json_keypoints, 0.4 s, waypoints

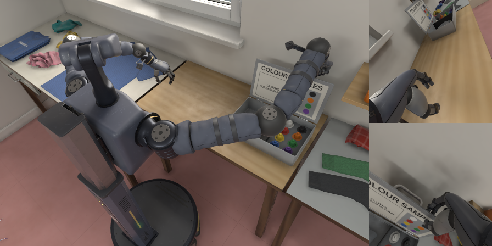R 667 -486 280, -5 0 -100, 100 -4 -5, 14, tips 15 32 124, 24 61 125, 6 61 125, -10 40 66, -22 39 60. L 501 201 102, 0 -1 -100, -54 84 0, 46, tips 15 -16 124, 24 -77 125, 6 -77 125, -10 -41 65, -21 -39 59. Base. Camera -259 -649 1006, 47 47 -75, 61 -79 -11
{"right": {"points": [672.8, -486.4, 399.6, 650.4, -485.7, 280.5, 684.1, -487.1, 278.9], "thumb": [14.8, 32.3, 124.4], "index": [23.6, 61.1, 125.2], "middle": [5.9, 61.1, 125.3], "ring": [-9.8, 40.3, 66.3], "little": [-21.7, 39.2, 59.9]}, "left": {"points": [501.0, 202.1, 222.1, 482.9, 228.9, 101.9, 518.7, 173.7, 102.2], "thumb": [15.4, -16.4, 124.5], "index": [23.7, -77.4, 125.4], "middle": [6.3, -77.1, 125.3], "ring": [-9.9, -40.7, 65.5], "little": [-21.1, -39.0, 59.4]}, "base": [0.0, 0.0, 0.000]}

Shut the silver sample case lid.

{"right": {"points": [627.6, -484.9, 399.1, 614.2, -484.8, 278.7, 647.8, -486.2, 279.6], "thumb": [14.7, 32.4, 124.4], "index": [24.2, 61.2, 125.1], "middle": [5.9, 60.7, 124.8], "ring": [-9.9, 40.3, 66.4], "little": [-21.5, 39.2, 60.0]}, "left": {"points": [501.3, 202.0, 222.1, 483.2, 228.8, 102.0, 519.0, 173.5, 102.3], "thumb": [15.2, -16.0, 124.3], "index": [23.6, -77.2, 125.4], "middle": [6.2, -77.1, 125.3], "ring": [-9.9, -40.7, 65.4], "little": [-20.8, -39.1, 58.8]}}
